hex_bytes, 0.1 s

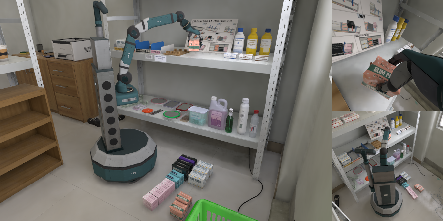R 223 211 1813, 5 95 30, 98 0 -18, 61, tips 15 7 124, 21 83 125, 4 83 125. Base. Camera 1253, 0 40 92, 100 1 0

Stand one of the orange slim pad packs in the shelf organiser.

8E176C7728227FD794824800800800800800800800800800800800800
